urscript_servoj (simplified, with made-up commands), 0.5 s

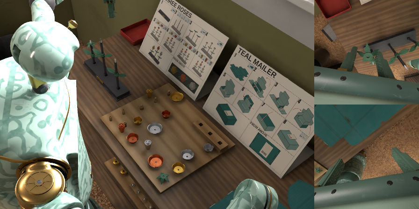R joints 95 57 -77 91 131 -124 77, 521 -355 226, 0 0 -100, 0 -100 0, 110. L joints 93 101 -72 80 135 -129 18, 294 681 259, -1 0 -100, -12 -99 0, 43. Torso joints 295. Base. Camera 262 -691 1127, 11 67 -73, 99 -17 -1
right: servoj([1.6574, 1.0005, -1.3451, 1.5970, 2.2897, -2.1607, 1.3422])
right: rq_move(0)
left: servoj([1.6254, 1.7678, -1.2547, 1.4002, 2.3626, -2.2522, 0.3185])
left: rq_move(156)
set_torso([0.295])
set_base([0.000, 0.000, 0.0000])

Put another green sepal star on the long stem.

right: servoj([1.6561, 1.0000, -1.3445, 1.5940, 2.2887, -2.1600, 1.3392])
left: servoj([1.6250, 1.7669, -1.2542, 1.4022, 2.3624, -2.2525, 0.3201])
left: rq_move(168)
set_base([-0.013, -0.034, -0.0001])
